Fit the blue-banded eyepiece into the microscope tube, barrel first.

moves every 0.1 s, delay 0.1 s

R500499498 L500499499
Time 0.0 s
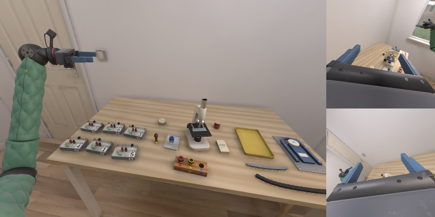C531 R618501348463507593585543531110e695576217 L422526407595507531531502405110e356627322

R495503500499500499500
R488509502497501498495
R477517506495501497500
R467525509493502496497
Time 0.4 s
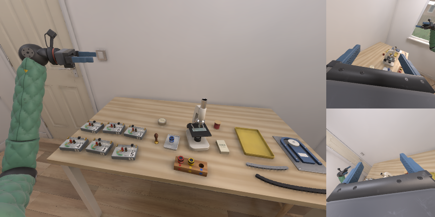C531 R615504349464511593586542529105e695576219 L422526407595507531531502405110e356627322

R459532511491502495500
R458534512490502494496
R456535511489502494500 L499498498
R456535511489502494497
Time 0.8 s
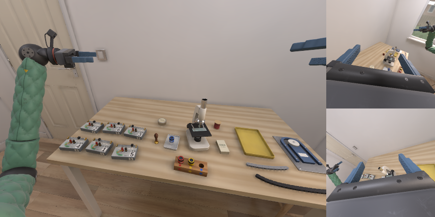C531 R598518354468526591590538521098e692580237 L422526407595507531531502405110e356627322

R457534511490502494500
R457535511490502494496
R456536511489502494500e478503558
R458535511489503494496
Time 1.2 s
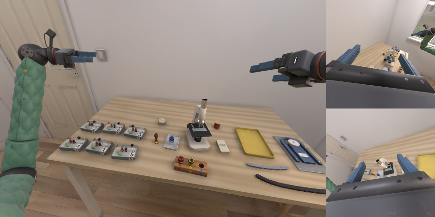C532 R581531358473540588593534514091e686582261 L422526407595507531531502405110e356627322

R458535510489503494500
R458534510490502494497
R458535510490502494500
R459534510490502495496
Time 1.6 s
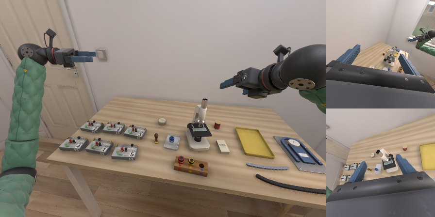C532 R561549364481556580597525505084e674583284 L422526407595507531531502405110e356627322

R460535511490502495500
R460536511490502494496e465505542
R460537511490502494500
R460537510490502495496e464504536
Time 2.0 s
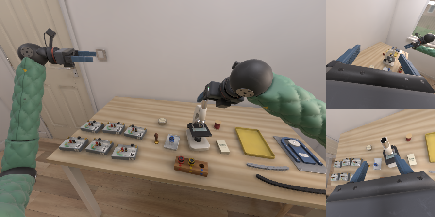C532 R543564369489569572599517499076e660584303 L422526407595507531531502405110e357627322

R462538511490502495500e467496532
R463539511491502495496e471482529
R465539511491502495500e470490527
R466540511492502496495e468501525
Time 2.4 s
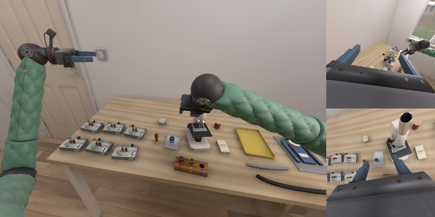C532 R527582374497579562599509493068e646581317 L422526407595507531531502405110e357626321

R468544512492501496500e468506522
R472546512493501496496e470511518
R479544512494501497500
R485542511496501498500
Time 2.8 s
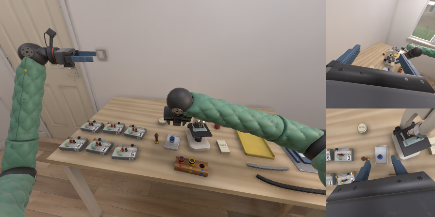C532 R516598378503585553600502491059e633582326 L423526407595507531531502405110e357626321

R493533508
R498522505
R501511501
R501503500 L501498498
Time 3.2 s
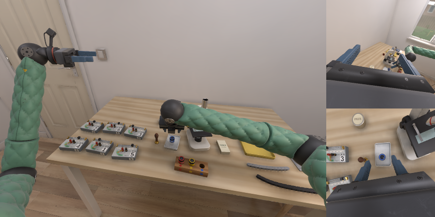C532 R511614383505587550599500490059e629589327 L423526406595507531531502405110e357626321

hold
hold
R500498499
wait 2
R501497498
R501496498
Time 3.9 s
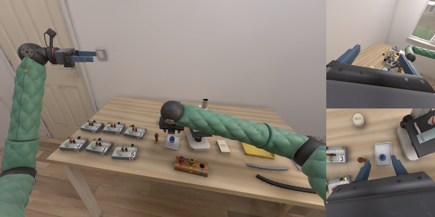C532 R511615383505586550599500490059e629590327 L423526406595507531531502405110e357626321

R501497498
hold
hold
R501508502
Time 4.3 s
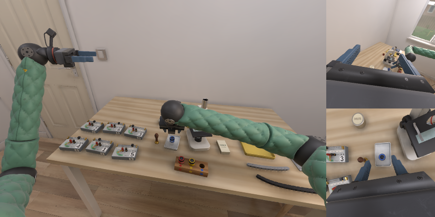C532 R511614383505586550599500490059e629590327 L423526406595507531531502405110e357626321

R502519505500500500496
R503525507
R503526507500500500491
R502525505
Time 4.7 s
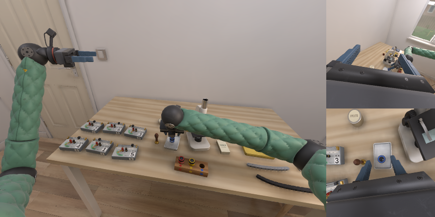C532 R512622385505587550599500490050e629593325 L423526406595507531531502405110e357626321

R501523504500500500496
R501519503
R501514502
R501506501
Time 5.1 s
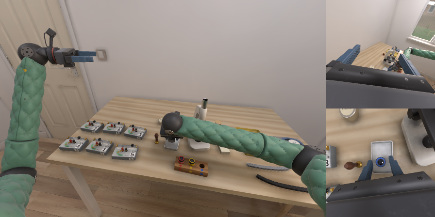C532 R512631387505587549599499490046e629598324 L423526406595507531531502405110e357626321

R501501500
hold
R500499499500500500460
R500499499500500500460
R500498499500500501460
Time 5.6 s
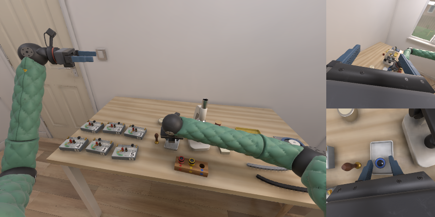C532 R512633388506587550599499490046e629599323 L423526406595507531531502405110e357626321

R501498499500500501473
hold
hold
hold
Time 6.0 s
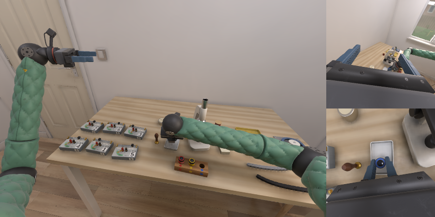C532 R512633388505587549599500490026e629600323 L423526406595507531531502405110e357626321

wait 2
R501487499
R501474499e499486506
R502460498501499500500
R503450498500498500500
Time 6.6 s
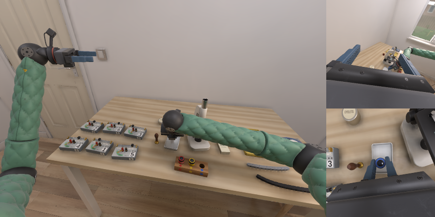C532 R513627388505587550600500490026e629597324 L423526406595507531531502405110e357626321

R505445498500497500500
R505444498500497500500
R505443498500497500500
R505443498500497500500
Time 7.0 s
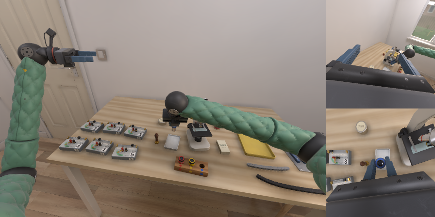C532 R514604387503587550600500494026e631586327 L423526406595507531531502405110e357626321

R507444498500498499500
R510445497500498500500
R515446496500497500500e513459497
R521449495500496500500e520452491
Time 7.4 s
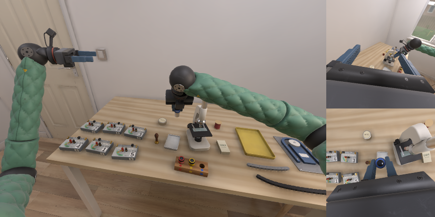C532 R517584387501587550600500497026e632573328 L423526406595507531531502405110e357626321

R530453494500497500500e525460485
R537460492500497500500e526479481
R541471492500497500500e530491477
R543479492500497500500e531500475
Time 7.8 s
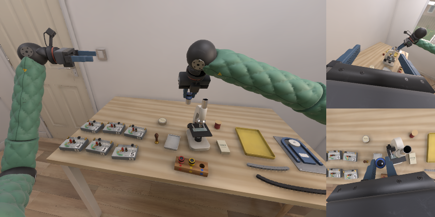C532 R530563385499587550600500503026e643556322 L423526406595507531531502405110e357626321

R539488492500498500500e526502477
R534493493500498500500
R526497494
R519499495
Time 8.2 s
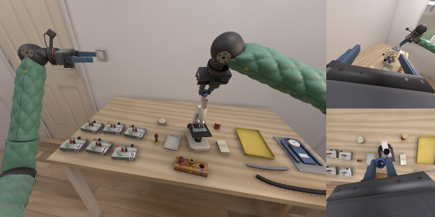C532 R546560382497587550600500507026e655556311 L422527407595507531531502405110e357627321

R511498497
R506498499
hold
R501499498
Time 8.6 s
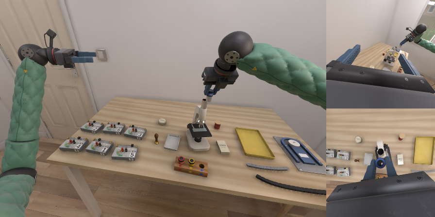C532 R550560382497587550600500507026e659557307 L422527407595507531531502405110e357627321

R501499498
hold
R501499500
R500499505497500500500
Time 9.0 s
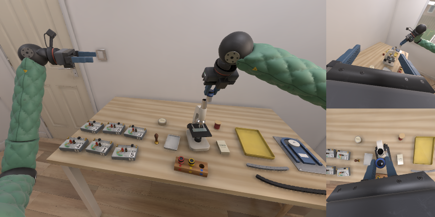C532 R550560382497587550600500507026e659557307 L422527407595507531531502405110e357627321

R499500511495500500500
R499501516493500500500
R500502517492500500500
R500502515493500499500
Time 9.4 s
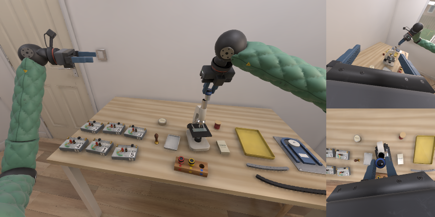C532 R549560386497590544600500507026e656556310 L422527407595507531531502405110e357627321

R500502511495500499500
R500503507496500500500
R501504504497500500500
R501504502
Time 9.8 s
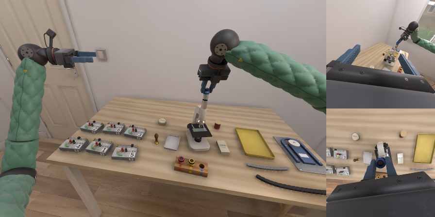C532 R549563392498594535600500507026e652556314 L422527406595507531531502405110e357627321

R501503500
R501502499
R501501499
R500500499501500500500
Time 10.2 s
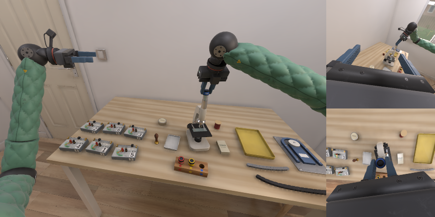C532 R549564393498594534600500507026e652557314 L422527406595507531531502405110e357627321

R500500499503500501500
R500500498506500501500
R500500497507500501500
R500501497507500501500
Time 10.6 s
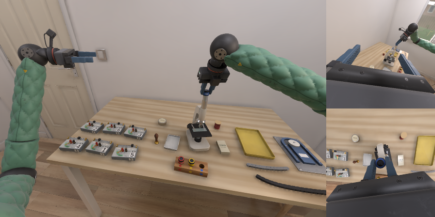C532 R549565393498592540600500507026e653558313 L422527406595507531531502405110e357627321

R500501497507500501500
R500502497506500501500
R500503497504500501500
R500501498502500501500
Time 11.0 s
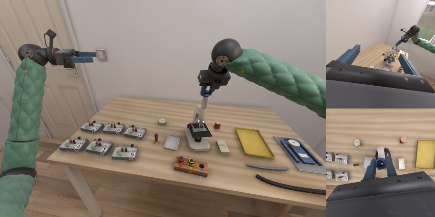C532 R549565392497587549600500506026e656559311 L422527407595507531531502405110e357627321

hold
hold
R500501498
R500505499
R500507499
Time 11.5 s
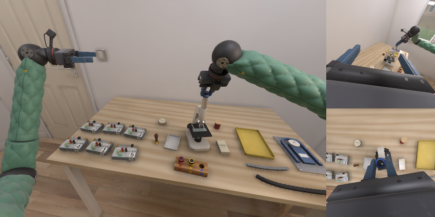C532 R549566392497587550600500506026e656560310 L422527407595507531531502405110e357627321

R500507499
R500508499
R500506499
R500504499
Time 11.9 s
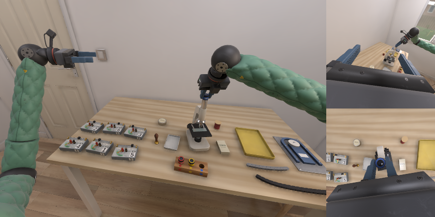C532 R549569392497587550600500506026e657562310 L422527407595507531531502405110e357627321

R500502499
hold
hold
R500502499500499500523
hold
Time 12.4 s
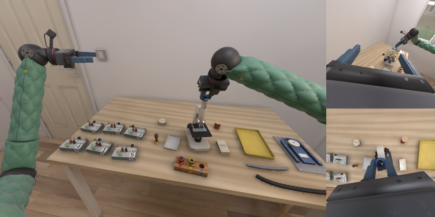C532 R549570392497586550600500507026e657563310 L422527407595507531531502405110e357627321

hold
hold
hold
hold
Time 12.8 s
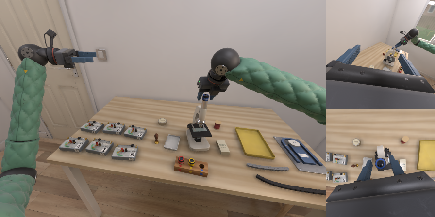C532 R549571392497587550600500507049e657563309 L422527407595507531531502405110e357627321

R501492497500500500504
R501483495
R501470493500500500507
R501458491
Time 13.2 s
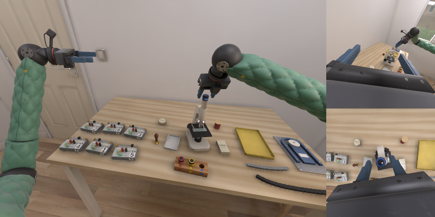C532 R549568391497587550600500507053e657562309 L422527406595507531531502405110e357627321

R501454490500500500506
R501455490
R501465492
R502475494
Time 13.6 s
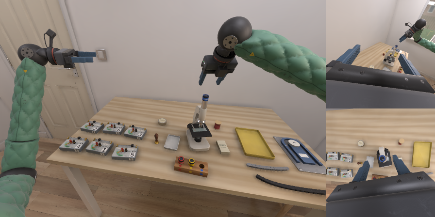C532 R549551388497587550600500507066e656552311 L422527406595507531531502405110e357627321

R502485496
R501494497
hold
hold
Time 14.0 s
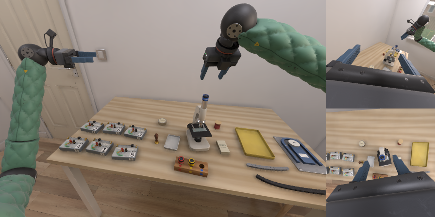C532 R549544387497587550600500507066e655549311 L422527407595507531531502405110e357627321

hold
hold
hold
hold
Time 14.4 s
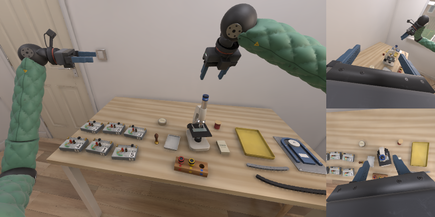C532 R549544387497587550600500507066e655549311 L422527407595507531531502405110e357627321

hold
hold
hold
hold
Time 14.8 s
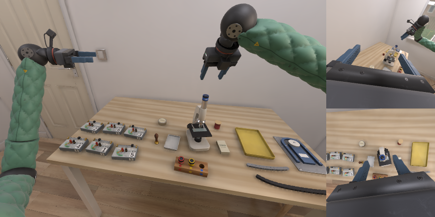C532 R549544387497587550600500507066e655549311 L422527407595507531531502405110e357627321

done
